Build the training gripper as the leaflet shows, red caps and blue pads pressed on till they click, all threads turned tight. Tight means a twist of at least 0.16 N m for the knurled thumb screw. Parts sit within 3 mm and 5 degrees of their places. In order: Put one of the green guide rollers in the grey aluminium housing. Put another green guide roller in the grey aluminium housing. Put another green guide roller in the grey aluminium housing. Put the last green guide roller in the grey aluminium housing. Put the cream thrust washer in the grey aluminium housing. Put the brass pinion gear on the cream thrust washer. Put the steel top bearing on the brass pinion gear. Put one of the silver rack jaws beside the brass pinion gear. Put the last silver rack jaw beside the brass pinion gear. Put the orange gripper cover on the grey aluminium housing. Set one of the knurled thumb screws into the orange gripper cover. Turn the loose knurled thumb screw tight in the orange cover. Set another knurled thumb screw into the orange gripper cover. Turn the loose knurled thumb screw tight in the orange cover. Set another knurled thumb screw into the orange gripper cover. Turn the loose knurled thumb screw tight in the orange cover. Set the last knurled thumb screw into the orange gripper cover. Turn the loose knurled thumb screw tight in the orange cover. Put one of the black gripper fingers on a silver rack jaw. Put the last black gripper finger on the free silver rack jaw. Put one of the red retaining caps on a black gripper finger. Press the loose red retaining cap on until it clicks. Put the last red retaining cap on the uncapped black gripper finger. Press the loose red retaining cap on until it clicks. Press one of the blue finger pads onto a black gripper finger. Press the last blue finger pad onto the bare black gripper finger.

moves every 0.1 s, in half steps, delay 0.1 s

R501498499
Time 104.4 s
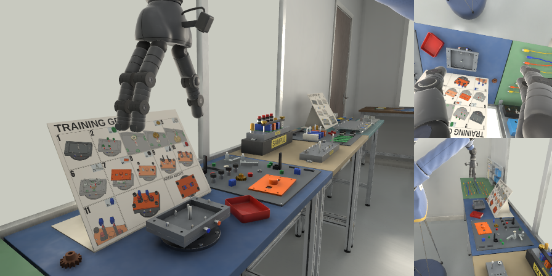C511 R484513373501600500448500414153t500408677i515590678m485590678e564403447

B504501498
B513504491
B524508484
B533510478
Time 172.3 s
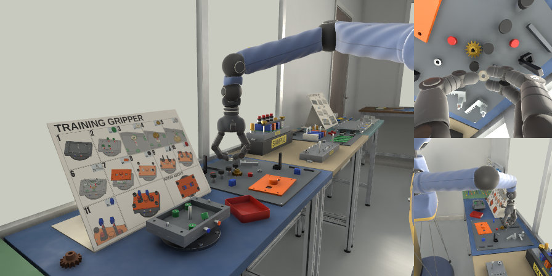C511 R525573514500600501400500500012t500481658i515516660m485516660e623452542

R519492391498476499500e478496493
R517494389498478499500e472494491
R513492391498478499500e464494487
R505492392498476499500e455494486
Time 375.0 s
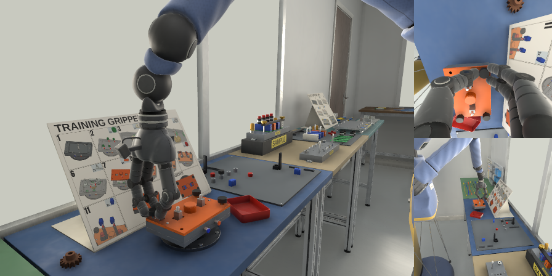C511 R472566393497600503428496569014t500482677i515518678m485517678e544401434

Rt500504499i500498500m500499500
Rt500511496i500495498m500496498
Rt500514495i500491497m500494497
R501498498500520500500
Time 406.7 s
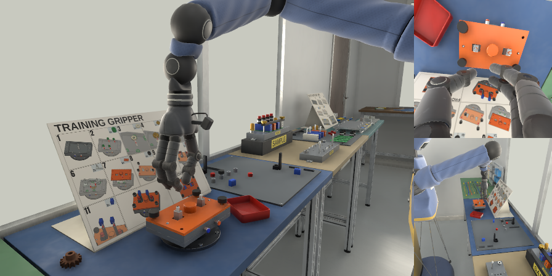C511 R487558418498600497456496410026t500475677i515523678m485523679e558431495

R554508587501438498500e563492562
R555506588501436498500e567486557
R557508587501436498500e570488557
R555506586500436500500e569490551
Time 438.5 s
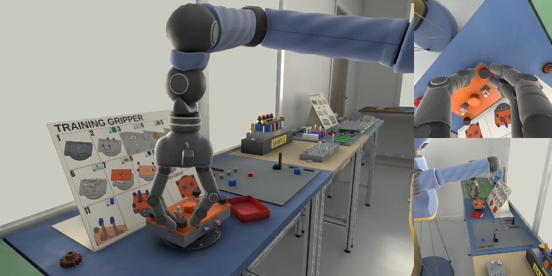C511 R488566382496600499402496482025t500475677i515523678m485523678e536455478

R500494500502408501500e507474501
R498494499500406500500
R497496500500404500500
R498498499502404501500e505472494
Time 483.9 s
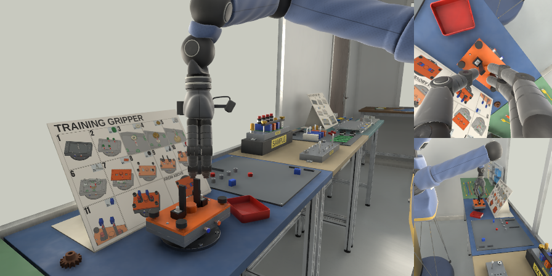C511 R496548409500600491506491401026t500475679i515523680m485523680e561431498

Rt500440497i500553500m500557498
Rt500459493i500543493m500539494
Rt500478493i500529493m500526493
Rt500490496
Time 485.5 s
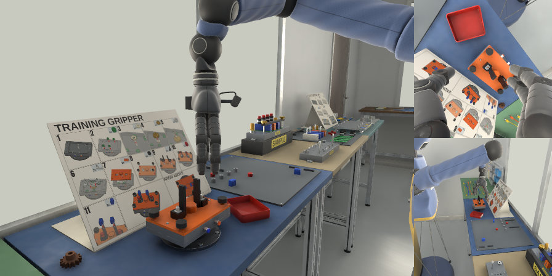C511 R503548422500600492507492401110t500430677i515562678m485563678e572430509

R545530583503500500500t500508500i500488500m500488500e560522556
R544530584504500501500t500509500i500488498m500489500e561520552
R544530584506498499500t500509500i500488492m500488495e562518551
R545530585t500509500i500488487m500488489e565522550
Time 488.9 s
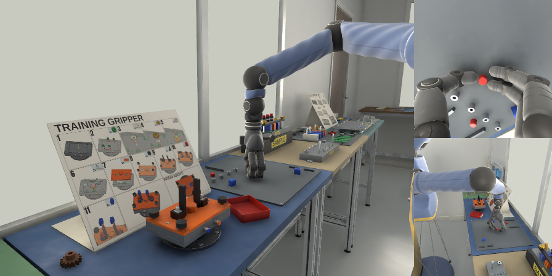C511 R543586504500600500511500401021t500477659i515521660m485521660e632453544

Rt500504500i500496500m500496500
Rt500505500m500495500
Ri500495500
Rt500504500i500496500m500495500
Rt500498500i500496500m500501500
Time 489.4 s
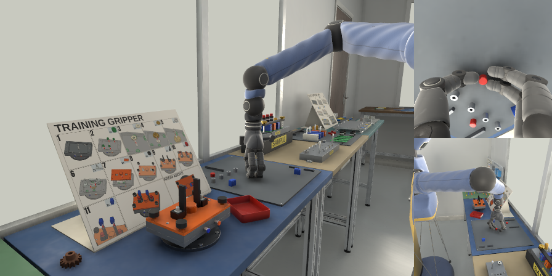C511 R543586504500600500511500401013t500482658i515517660m485517660e632453544

Ri500496500m500501500
Ri500496500m500501500
Ri500496500
Ri500496500
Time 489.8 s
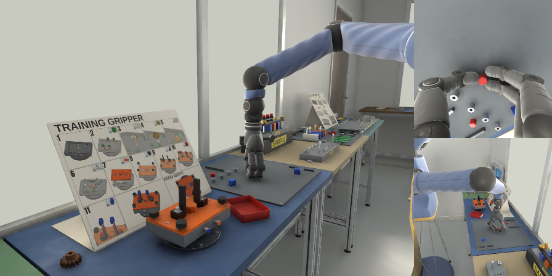C511 R543586504500600500511500401012t500480658i515512659m485517660e632453544

Ri500496500
Ri500496500
Rt500503500i500501500m500499500
Rt500504499i500500499m500498499
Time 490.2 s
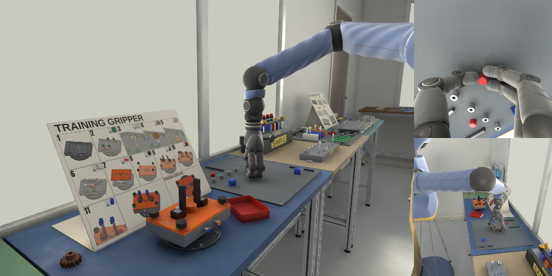C511 R543586504500600500511500401010t500480658i515508659m485517660e632453544

hold
Rm500497499
hold
Ri500500501
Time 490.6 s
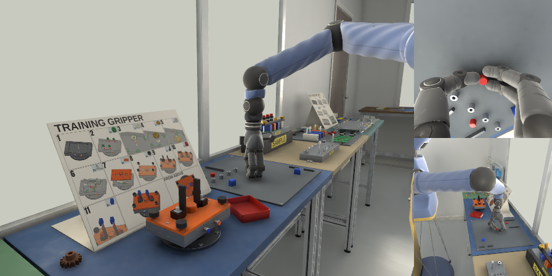C511 R543586504500600500511500401008t500483658i515509659m485516659e632453544

hold
hold
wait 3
R501492498
R501482498
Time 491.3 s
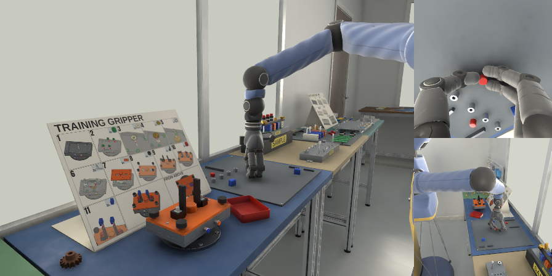C511 R543585504500600500511500401008t500483658i515509659m485516660e632453544

R501474496t500501500
R499470492500498500500
R492474478500492500500
R482482461501484498500e469484491
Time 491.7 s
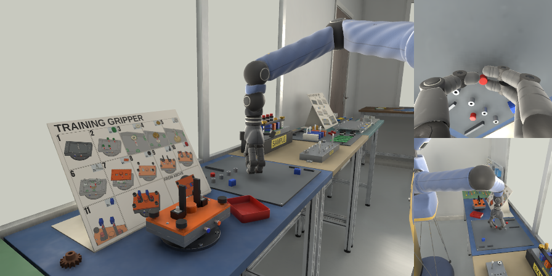C511 R542580503500600500514500401008t500482658i515509660m485516660e632451544

R469484438501474498500e444482484
R460480418500468500500e430482479
R457478409498464499500e426480475
R455478405498460499500e419480470
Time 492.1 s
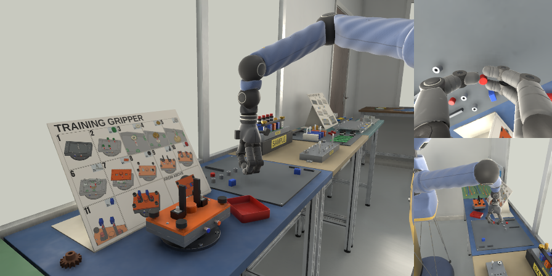C511 R535577487501600500535500406008t500482658i515509660m485516660e617445539

R455476405500460500500e419482468
R455476405500460500500e420480463
R455478402499460502500e421480459
R453478403499460502500
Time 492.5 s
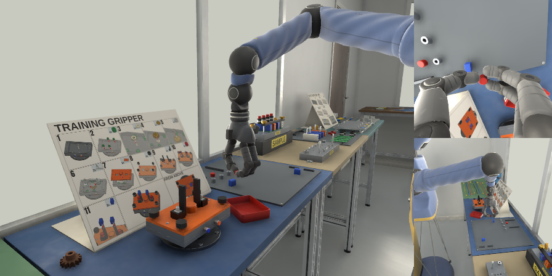C511 R525572467501600500562500421008t500482658i515509660m485516660e598440530

R453478403500460500500
R455478405500460500500
R456478403498460499500e424482444
R453478403497460500500e428482442
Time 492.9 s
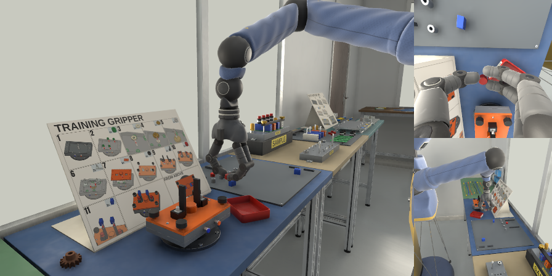C511 R514568446501600500582499443008t500482658i515509660m485516660e580436518

R453478403499460502500e431486442
R457478406499462502500e434488439
R460480414500466500500e441488442
R466484423500470500500e451490449
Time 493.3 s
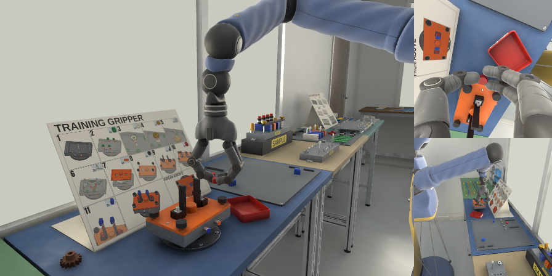C511 R505564427501600500595499469008t500482658i515509660m485516660e565432504

R472488441499476502500e465494460
R482492458499482502500
R490500477
R496508489
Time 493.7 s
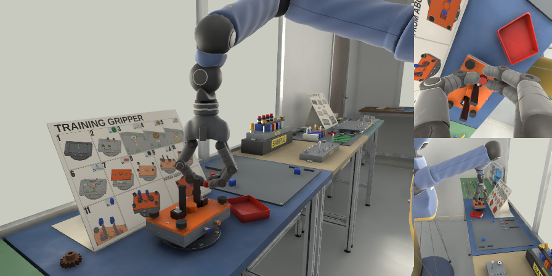C511 R500563418501600500598499482008t500482658i515509660m485516660e559430496

R500510497
hold
R501500498500498500500
hold
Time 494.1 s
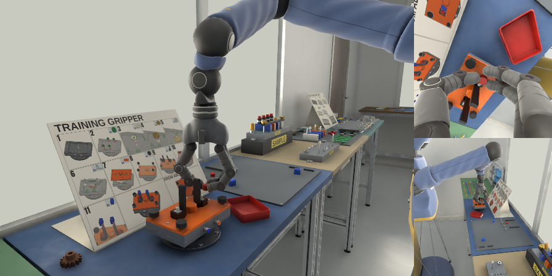C511 R500564418500600500598499482008t500482658i515509660m485516660e558431496

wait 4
R501498496
hold
hold
hold
R496498489
R490500480498500499500
R485500473497500498500
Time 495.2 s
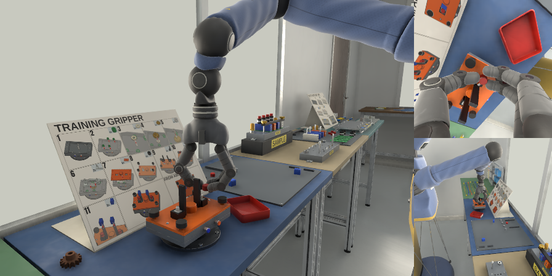C511 R500565416501600500598499483008t500482658i515509660m485516660e557432495

R486502476495500496500
R489504484
R496506492
R501508496
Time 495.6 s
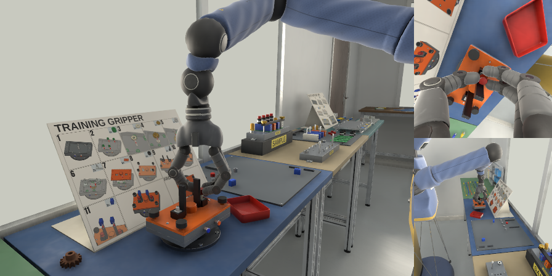C511 R497566413503600497598497483008t500482658i515509660m485516660e555434494

R502510497
hold
R500502497
hold
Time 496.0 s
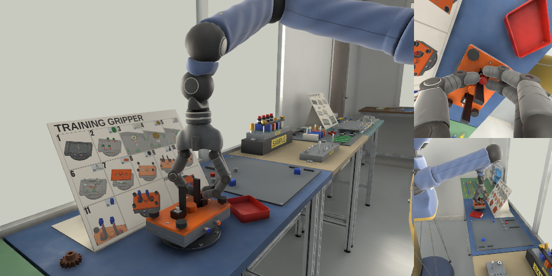C511 R497567412503600497598497483008t500482658i515509660m485516660e554435494

hold
Rm500498500
Rt500501500m500499500
Rt500499500i500501500m500501500
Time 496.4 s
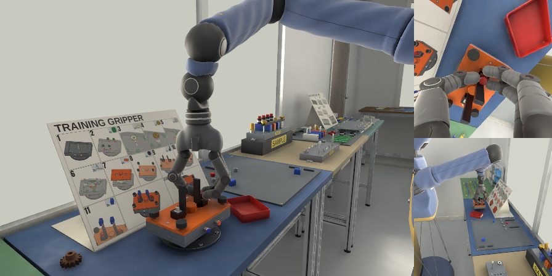C511 R497568412502600497598497483008t500482658i515509660m485516660e554436494

Rt500497500i500503500m500502500
Rt500496500i500504500m500504500
Rt500495500i500505500m500505500
Rt500498500i500509500m500503500
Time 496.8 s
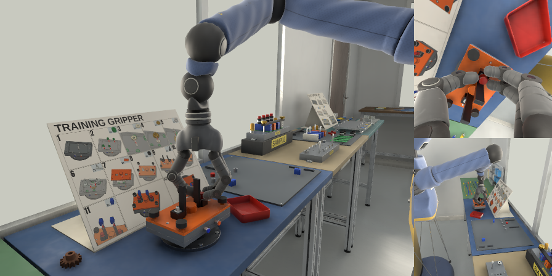C511 R497568412502600497598497483015t500479658i515512659m485520660e554436494

hold
hold
Ri500503501
R501496498
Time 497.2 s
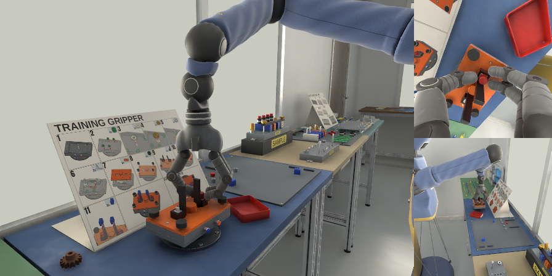C511 R497568412502600497598497483020t500478658i515519660m485521660e554436494

R500490497
R500482497
R497478500502500501500
R494480505
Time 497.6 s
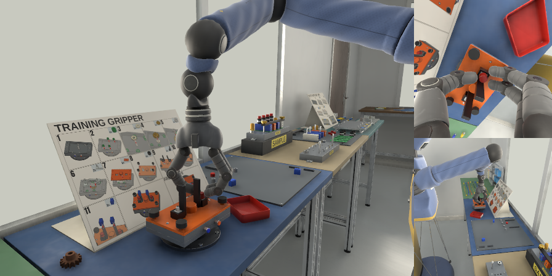C511 R497565413502600497598498483020t500478658i515520660m485521660e555434494

R490490510503500502500
R486498512505500504500
R489504507505500504500e495498494
R494508501e495500494
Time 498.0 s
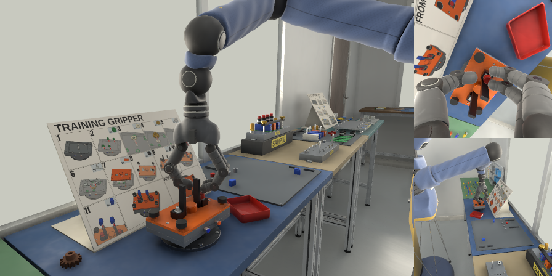C511 R494564415500600500598500483020t500478658i515520660m485521660e555432493

R498510499
R501514498m500500501
R500516500
R500518500
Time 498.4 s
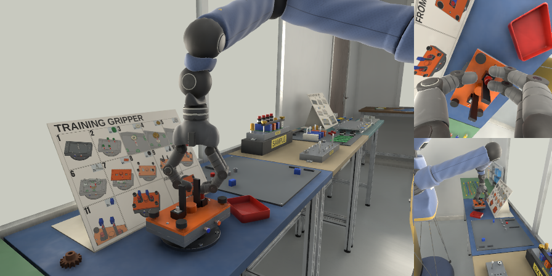C511 R494566415500600500599500483020t500478658i515520660m485520657e555433493

R498516499m500501504
Rm500501506
hold
Rm500501507
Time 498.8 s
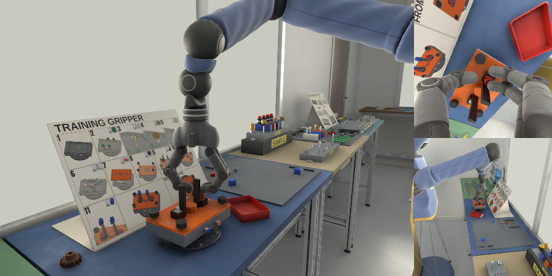C511 R494566415500600499599499483020t500478658i515520660m485520656e555433493

Rm500502508
R498506499m500502508
R498500499m500502509
R498496499m500503508
R501492498
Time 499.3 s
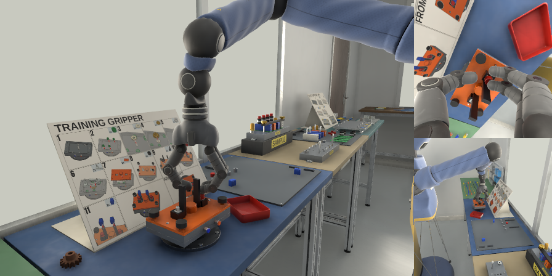C511 R494565415500600499599499483020t500478658i515520660m485520661e555432493

R502488497
R504482498i500501500m500503502
R504474501m500503501
R508474509502496501500m500500496
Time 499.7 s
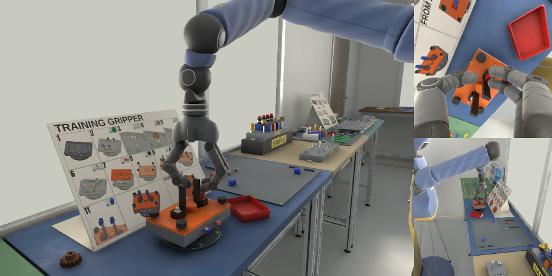C511 R494562416500600500598500483021t500478658i515520660m485522666e557430493

R519488525501488498500m500498495
R533502543501480498500m500498495e533494533
R544512561500474500500e548496549
R554516574500468500500e560498559
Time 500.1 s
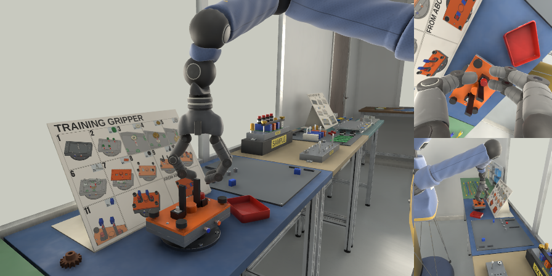C511 R499560423500600500600500494021t500478658i515521660m485521661e564427500

R557516580500466500500e565502560
R558516582500464500500e571506562
R556514581501464498500e570504557
R557516580501464498500e571508555
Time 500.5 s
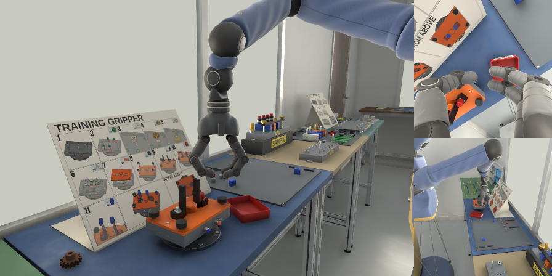C511 R511564441499600500598501520021t500478658i515521660m485521660e579428513

R557516580501464498500e574506552
R553518582502466501500e573508549
R544516580502466501500e570510544
R533516578501466498500e562512538
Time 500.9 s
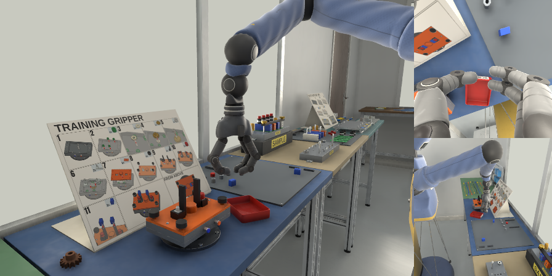C511 R523568459499600500589501545021t500478658i515521660m485521660e596429524

R517516579501464498500e551514529
R502516580503464500500e540510523
R484514579503466500500e525518520
R470516578503466500500e518548529
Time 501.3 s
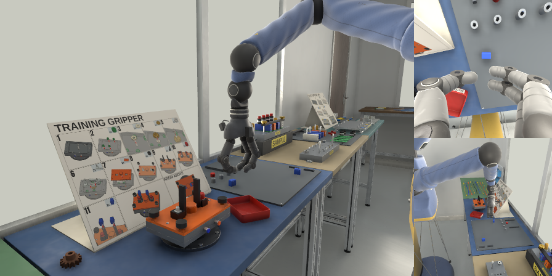C511 R526572477500600500574500567021t500478658i515521660m485521660e605431529

R456516577502464501500
R446516577502464501500
R445512568502468501500e485540509
R450510558503472500500e486546512
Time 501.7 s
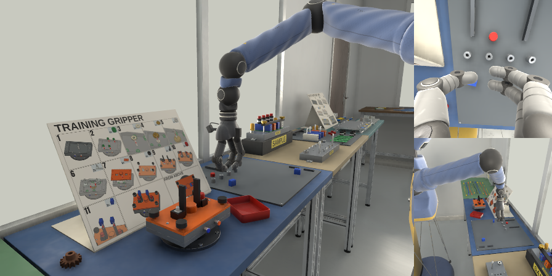C511 R516576494500600500554500584021t500478658i515521660m485521660e604440532

R463510547502478501500e485530503
R471508531502484501500
R485510516
R495510504
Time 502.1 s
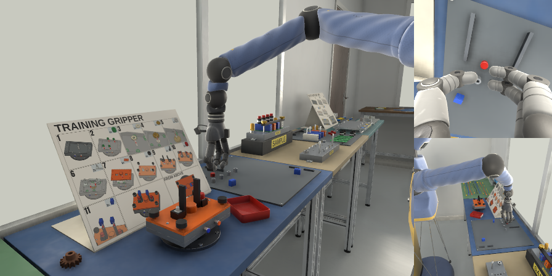C511 R508579504501600500540500591021t500478658i515521660m485521660e601443532

R500508497502500501500
hold
R501500498
hold
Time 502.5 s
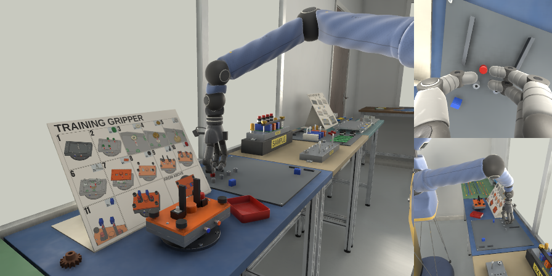C511 R508581504500600500540500592021t500478658i515521660m485521660e601444533

hold
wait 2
R501504496
R501510496
R500516497
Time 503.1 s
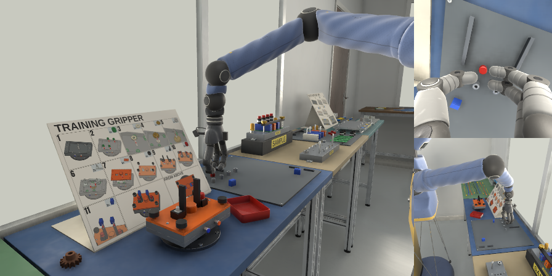C511 R508582504500600500540500592021t500478658i515521660m485521660e600445533

R498516499
R501512498
R502508497
hold
